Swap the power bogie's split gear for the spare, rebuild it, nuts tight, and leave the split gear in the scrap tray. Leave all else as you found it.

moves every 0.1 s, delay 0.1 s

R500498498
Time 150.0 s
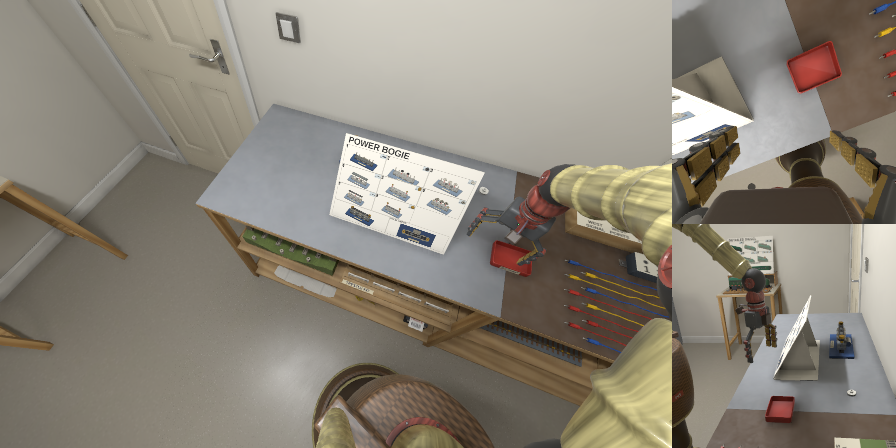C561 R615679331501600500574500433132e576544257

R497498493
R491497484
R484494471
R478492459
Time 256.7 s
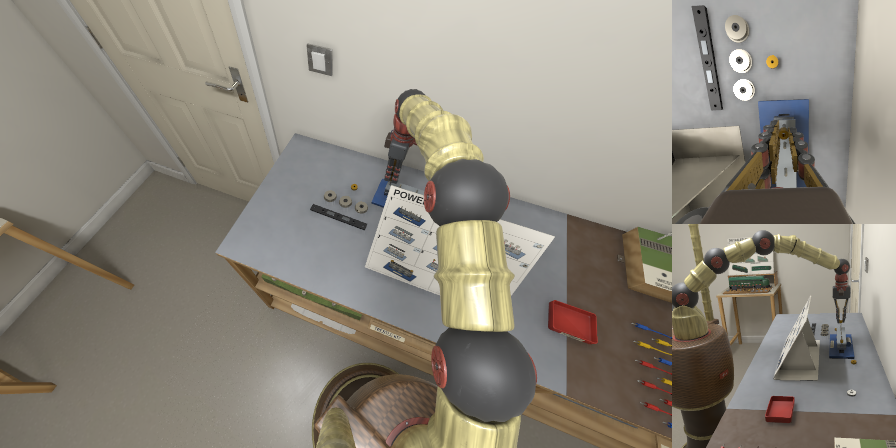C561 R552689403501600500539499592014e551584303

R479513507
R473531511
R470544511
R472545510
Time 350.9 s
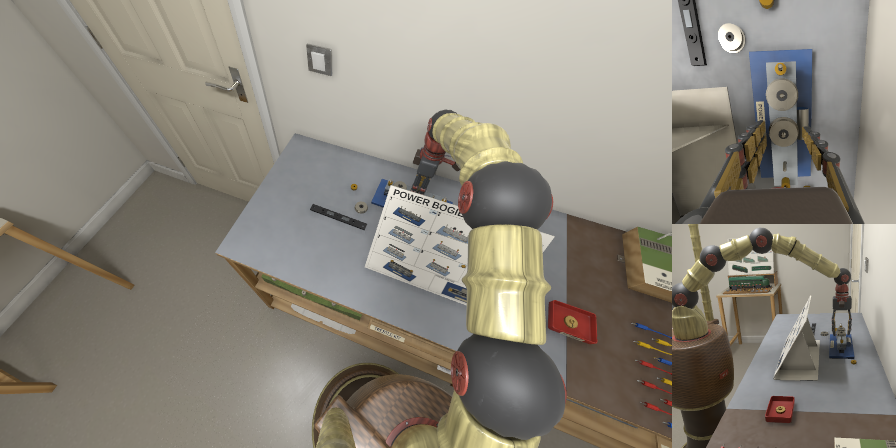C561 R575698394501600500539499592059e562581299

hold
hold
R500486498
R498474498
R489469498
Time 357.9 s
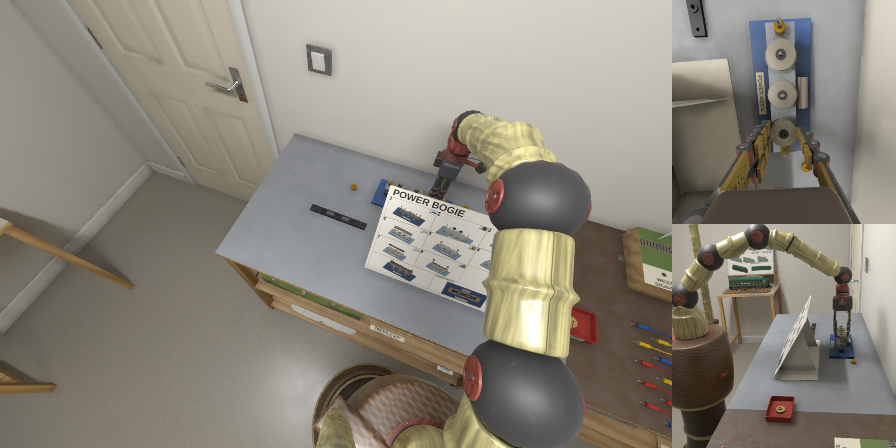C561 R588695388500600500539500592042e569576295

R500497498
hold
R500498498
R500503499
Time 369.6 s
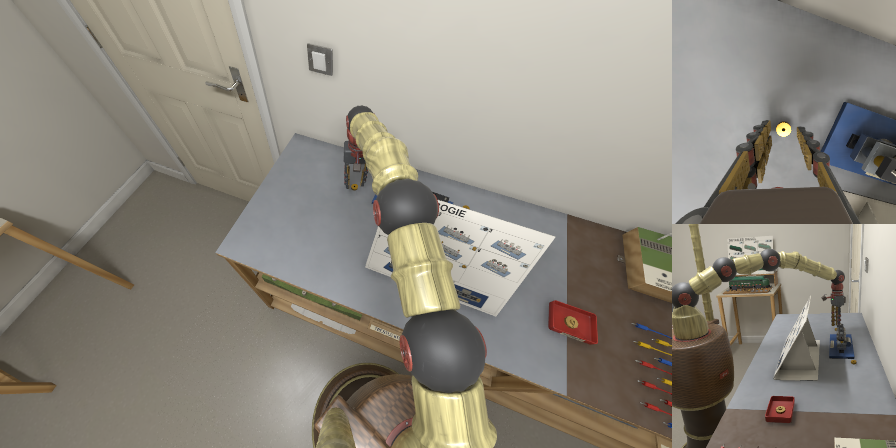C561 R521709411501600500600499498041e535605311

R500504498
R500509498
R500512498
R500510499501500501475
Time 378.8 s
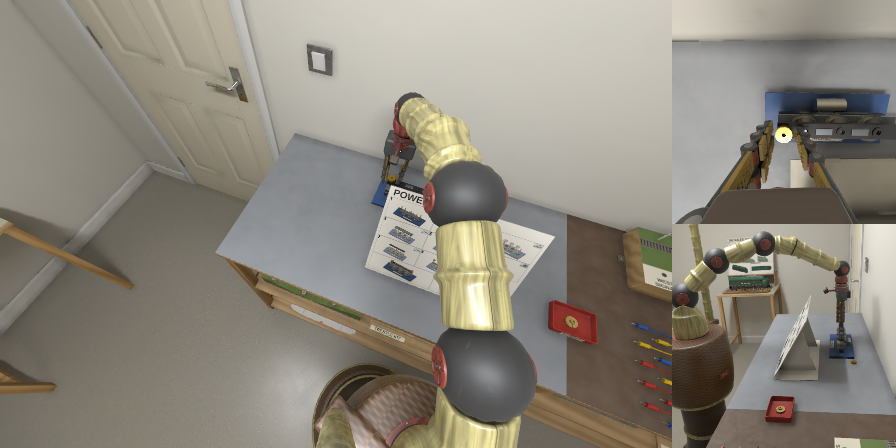C561 R552693403500600500597500476034e551585303

R500498499500442500500
R500498499500442500500
R500498498500442501500
R500498498501442501500
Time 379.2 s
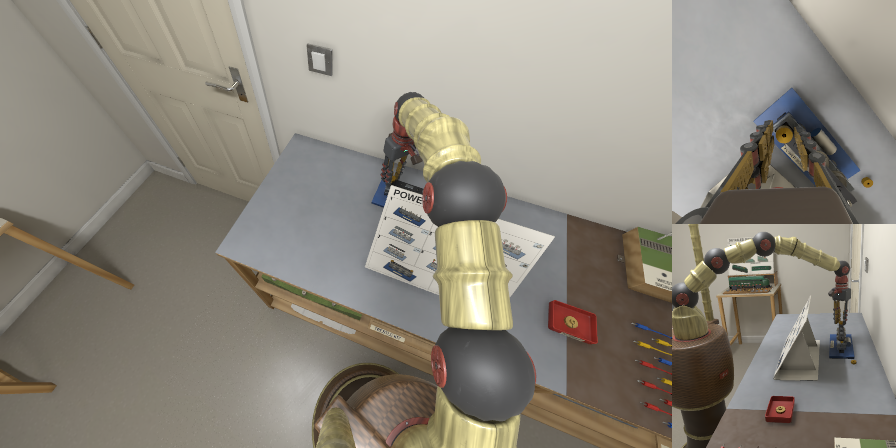C561 R552693403501600500582500557034e551585303

R501497498501442500500
R500497498501442500500
R499498498500442500500
R500499498500442500500
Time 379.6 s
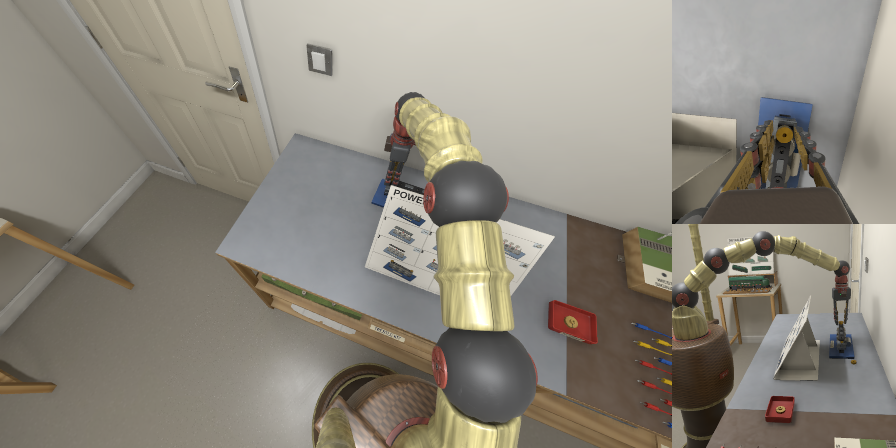C561 R552693403500600500512500599034e551585303

R500498499500442500500
R500497498501443500500
R500498498501443500500
R500498498500446500483
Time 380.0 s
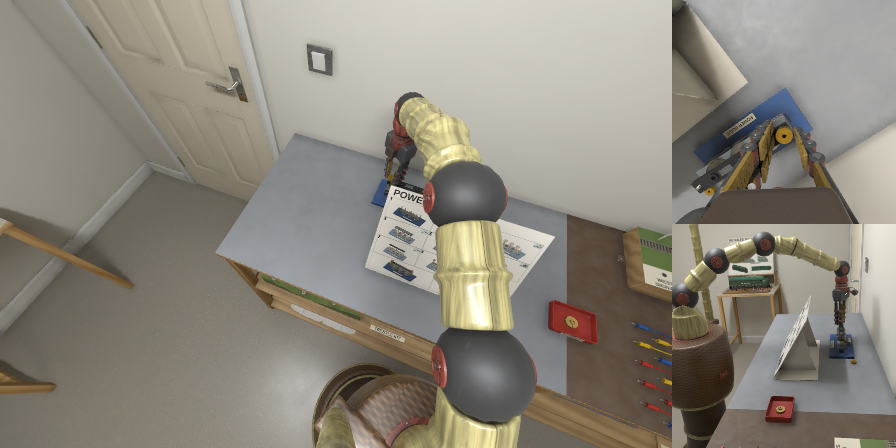C561 R552693403500600500443500582034e551585303

R500498498500464500500
R500498499500488500500
R500497498500519500500
R500498498500543500500
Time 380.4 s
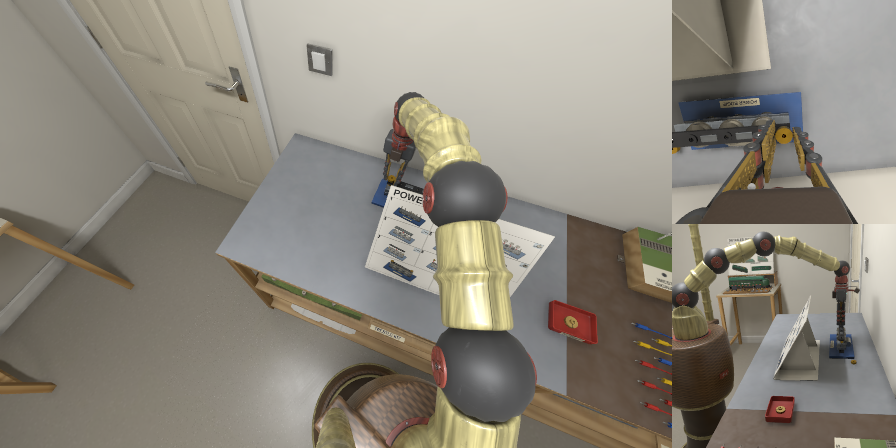C561 R552693403501600500411501546025e551585303

R501498498500556500500
R501498497500558500500
R501498497500558500500
R501498497500558500490
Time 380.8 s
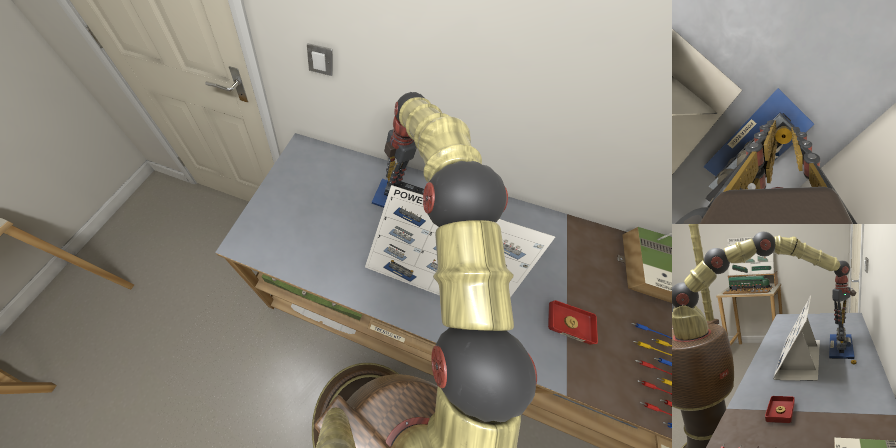C561 R552693403500600500469500595024e552585303

R501498497500558500500
R501498497500558500500
R500498497500558500500
R500498497499558500500
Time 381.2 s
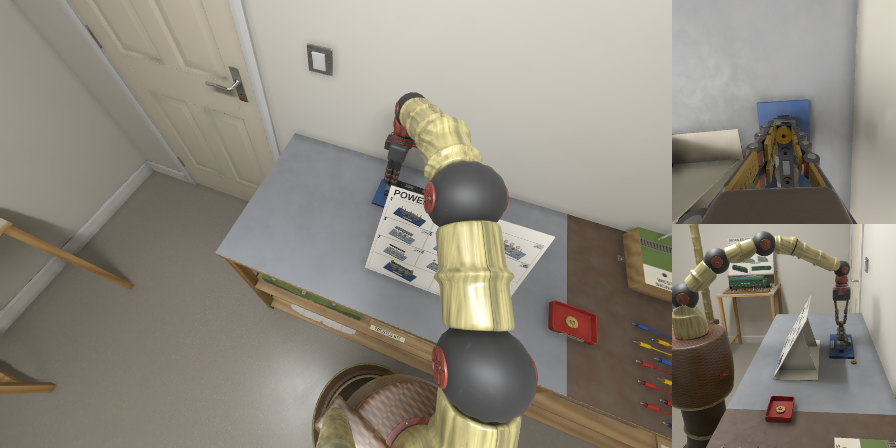C561 R552693403500600501551499586023e552585303

R500498497499558500500
R500498497500558500500
R500498497499558500500
R500498497499558500500
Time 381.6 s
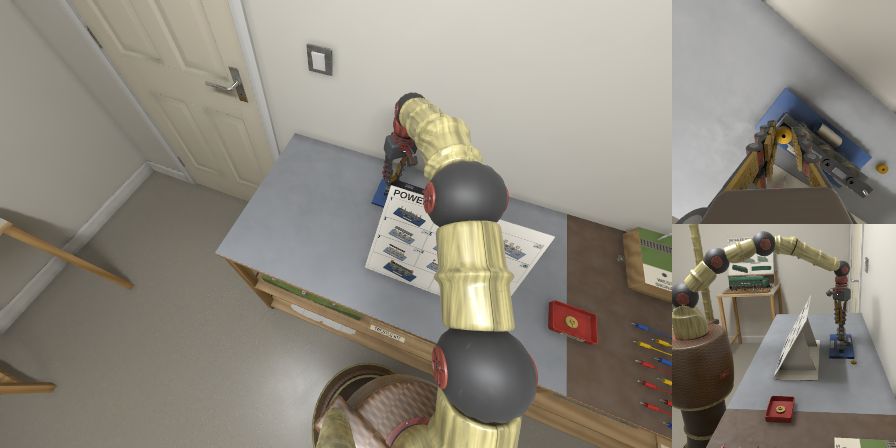C561 R552693403500600501595499530023e551585303

R500498497500558500500
R500498497500558500500
R500498497499558500500
R499498497500558500500
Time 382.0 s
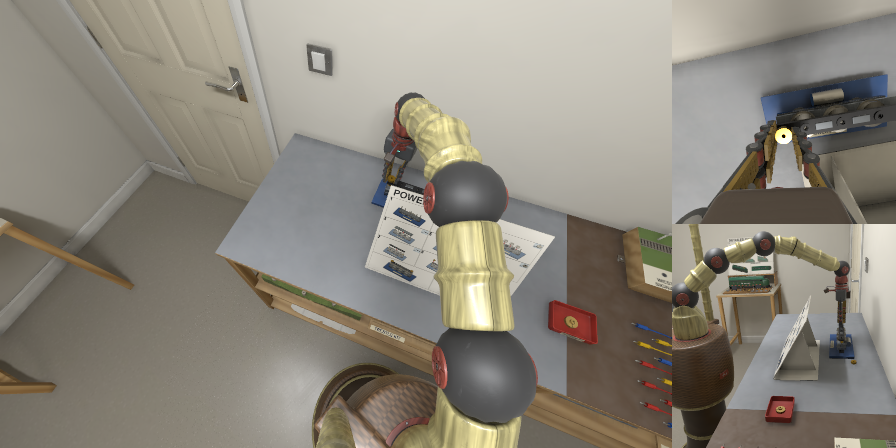C561 R552693403500600500580500440023e551585303

R499498497500558500500
R499498497500558500500
R499498498500558500500
R500498498499558500500
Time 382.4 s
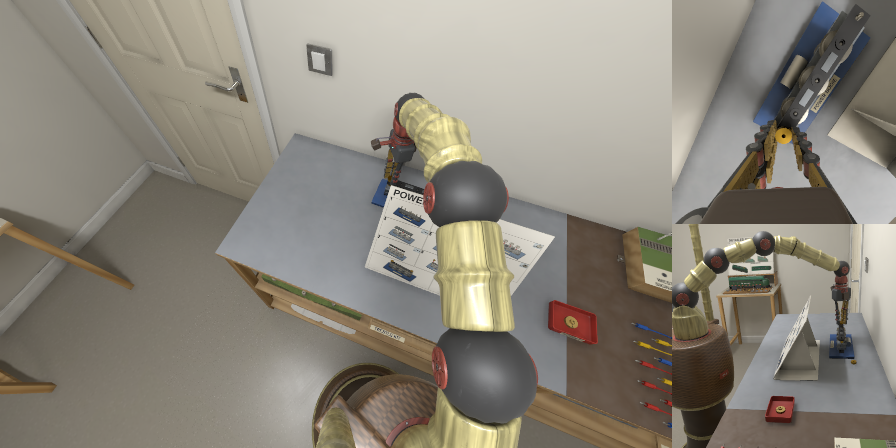C561 R552693403501600501508501400023e551585303

R500498498500558500500
R500498498500558500500
R500498498500558500500
R500498498500555500510
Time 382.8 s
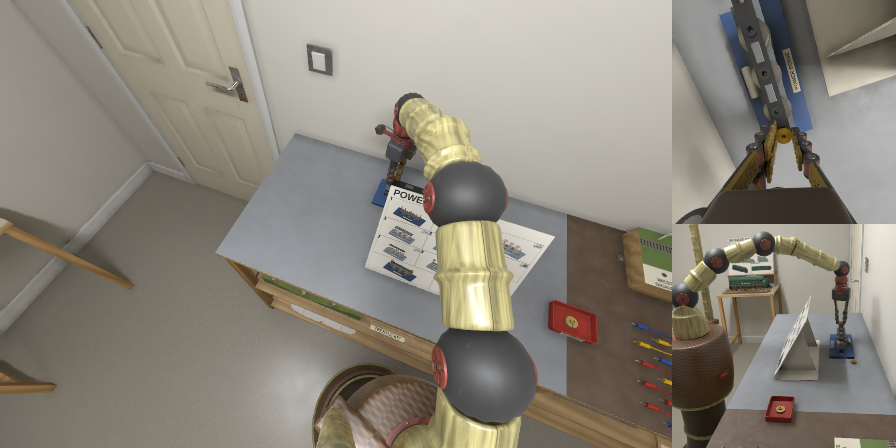C561 R552693403501600500431501427023e551585303

R500498498500537500500
R500498498500516500500
hold
hold
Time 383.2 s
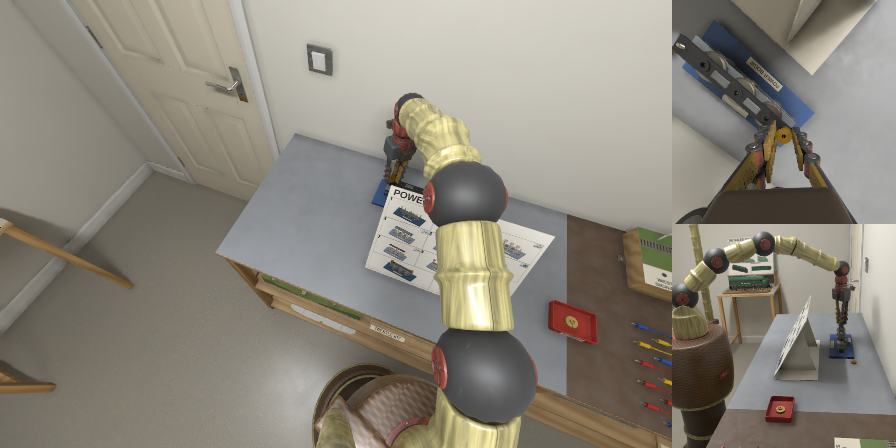C561 R552693403501600500407501464027e551585303

R500498498500500500500
hold
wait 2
R500498499500477500500
R500498499500453500500
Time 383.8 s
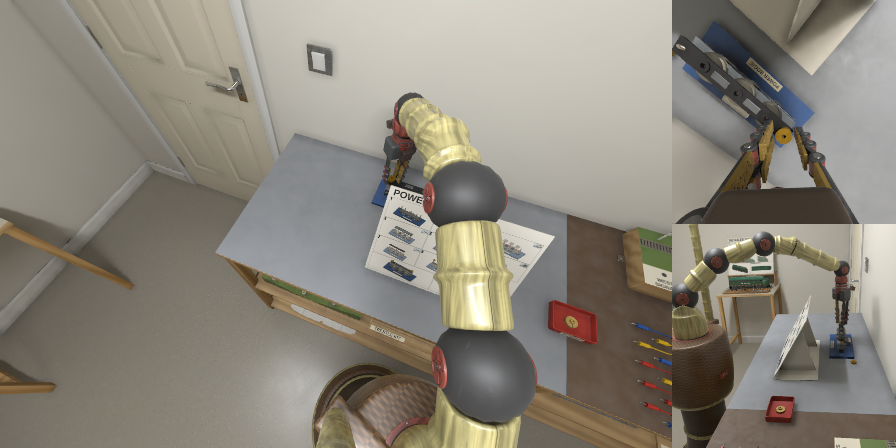C561 R552693403501600500407501464033e551585303

R500498499500442501500
R500498498500442501500
R500497498501442500500
R500497498501442500500
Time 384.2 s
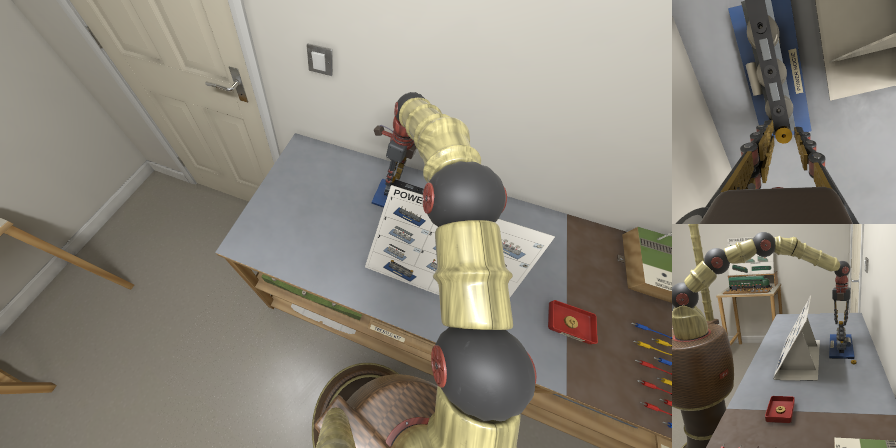C561 R552693403500600500447500415033e551586303

R500497498500442500500
R500498498500442500500
R500498499500442500500
R500498498500442500500
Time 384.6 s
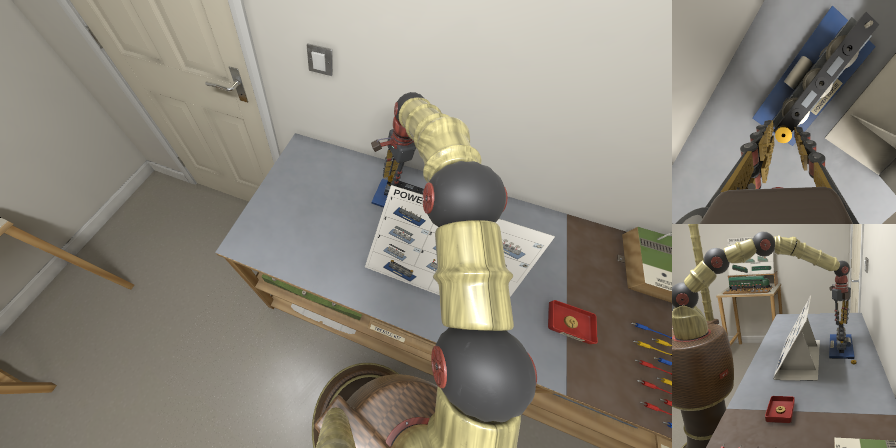C561 R552693403501600500538500407033e551585303

R500498498500442500500
R500498498500442500500
R500497498500442500500
R500498498500442501500
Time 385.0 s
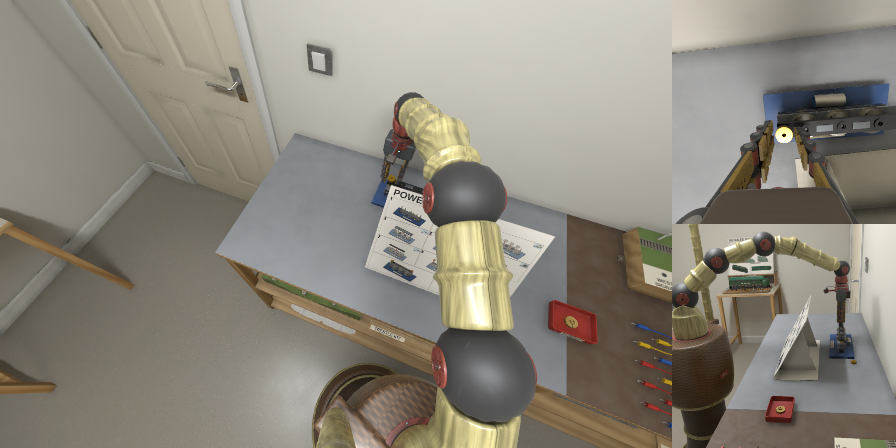C561 R552693403501600500590499457033e551585303

R500498498500443501500
R501498499501443500500
R500497499501442500500
R500497498500442500500
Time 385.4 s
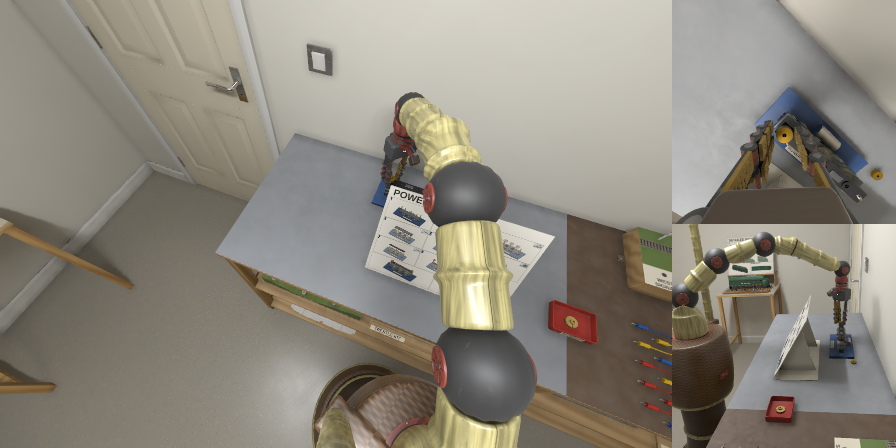C561 R552693403500600500593500538033e551585303

R500498498500442500500
R500498498501442500500
R500498498501442500500
R500497498500442500500
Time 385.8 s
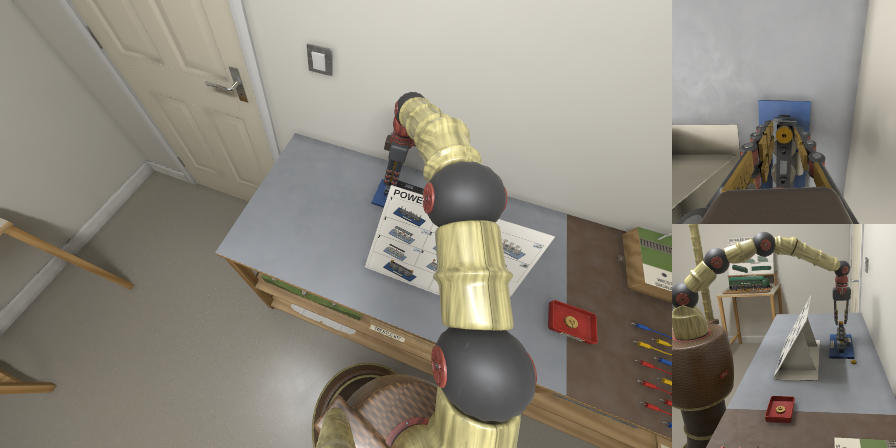C561 R552693403500600500523500597033e551585303

R500498498500442500500
R500498499500442500500
R500498498501442500500
R500497498501446501483
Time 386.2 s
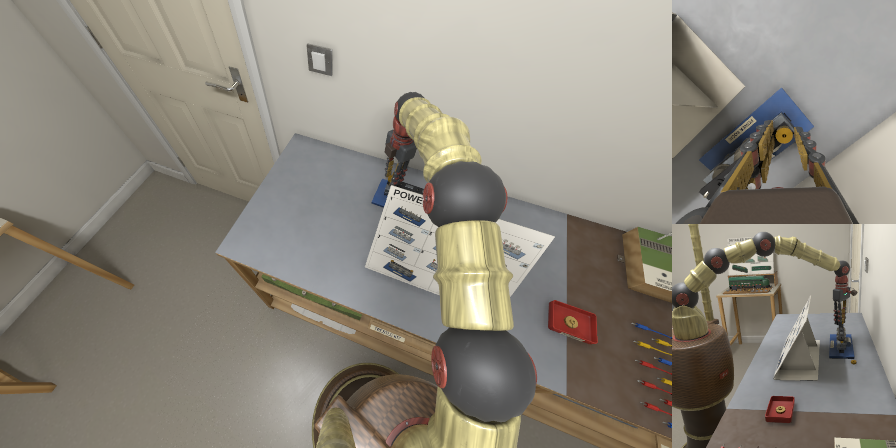C561 R552693403501600500443501582033e551586303

R500498498500464500500
R500498498500488500500
R499499498500519500500
R500498498500544500500
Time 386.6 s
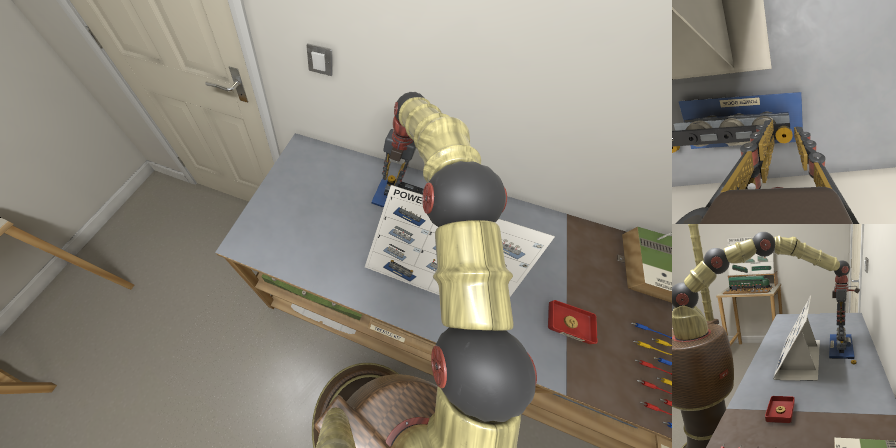C561 R552693403500600500410500543033e551585303

R500497498500556500500
R501497498500558500500
R501497498500558500500
R501497498500558500500
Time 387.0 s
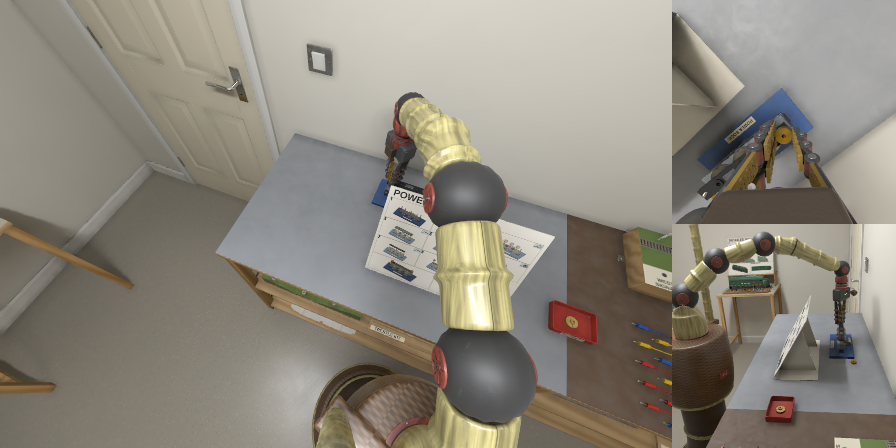C561 R552693403500600500451500587024e551585303

R501497498500558500490
R500497497499558500500
R500497497499558500500
R500497497499558500500
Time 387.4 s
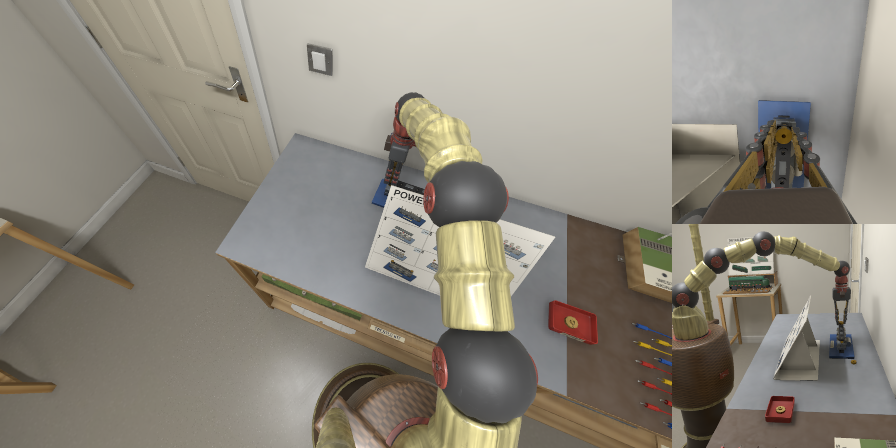C561 R552693403500600501532499595024e552585303

R500497497499558500500
R500497497499558500500
R500497497499558500500
R500497497499558500500
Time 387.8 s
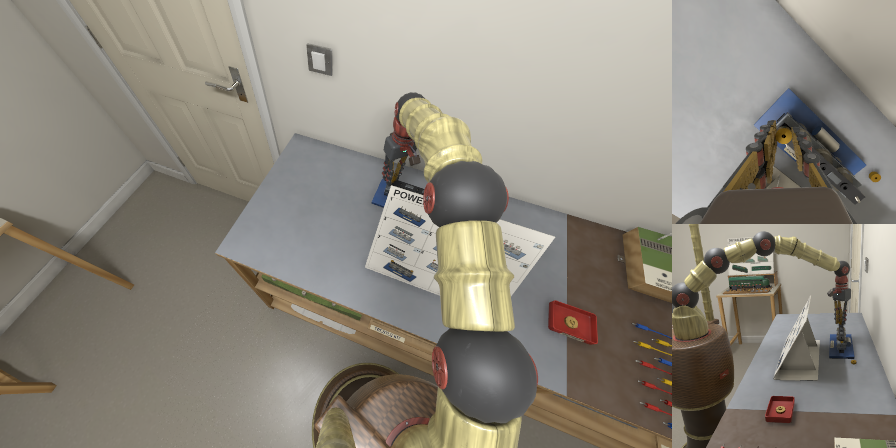C561 R552693403500600501596500529023e551585303

R499497497499558500500
R499497497500558500500
R499497497500558500500
R499497497500558500500
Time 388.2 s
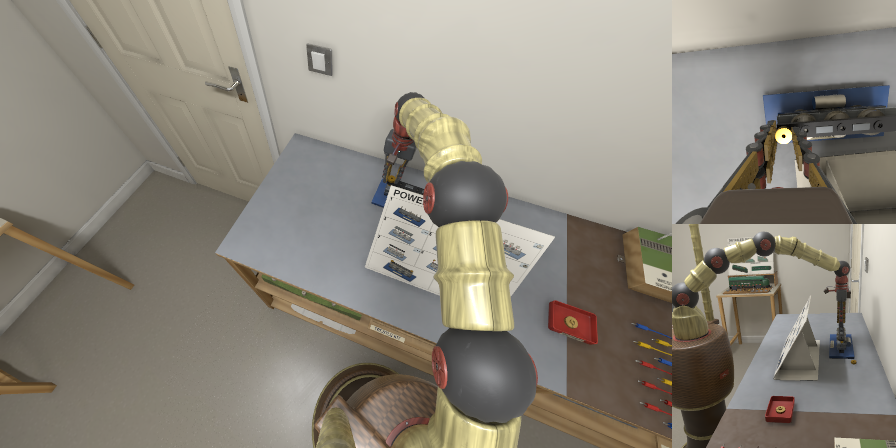C561 R552693403500600500586500448023e551585303

R499497497499558500500
R499498498499558500500
R499498498500558500500
R499498498500558500500
